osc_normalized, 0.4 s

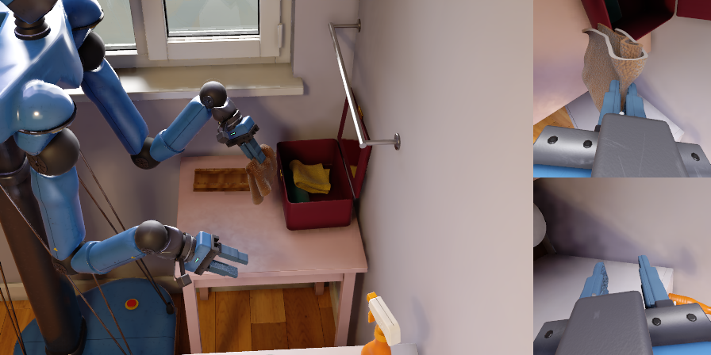R 477 -315 251, 87 1 -49, 49 0 87, 42. L 542 74 259, 53 -27 -80, 72 -35 60, 10. Base. Camera 495 -1392 1468, 4 75 -66, 100 -5 0

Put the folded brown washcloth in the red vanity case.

[0.000, 0.000, 0.000, 0.000, 0.000, 0.000, 0.10, 0.225, 0.092, 0.059, 0.016, 0.012, 0.336, 0.90, 0.000, 0.000, 0.000]
